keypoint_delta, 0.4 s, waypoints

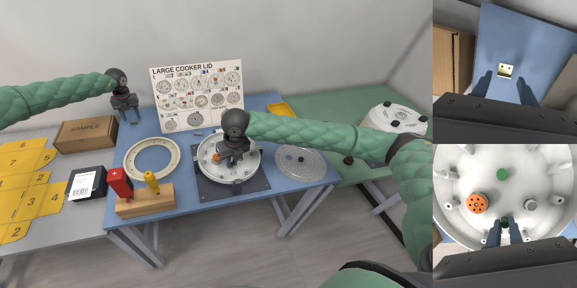R 59 611 448, 0 100 0, 92 0 39, 17. L -420 643 754, 0 100 0, 97 0 25, 54. Base. Head -10 48. Camera 689, 0 75 67, 100 0 0

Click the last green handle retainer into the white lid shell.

R500510500516501506485501493 L500500500 B500500500
